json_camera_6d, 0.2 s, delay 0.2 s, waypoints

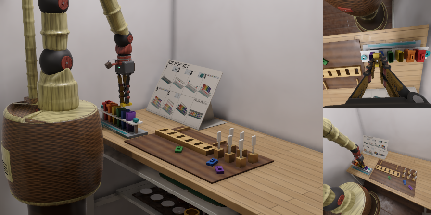R -164 -39 2315, 2 97 26, -57 -20 80, 11. Base. Camera 767, 0 -96 -28
{"arm": {"position": [-0.164, -0.039, 2.315], "rotation": [-0.821, 0.162, -0.548, -0.571, -0.203, 0.796], "gripper": 0.011}, "base": [0.000, 0.000, 0.000]}

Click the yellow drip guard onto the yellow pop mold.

{"arm": {"position": [-0.214, -0.069, 2.390], "rotation": [-0.806, 0.165, -0.569, -0.592, -0.210, 0.778], "gripper": 0.006}, "base": [0.000, 0.000, 0.000]}
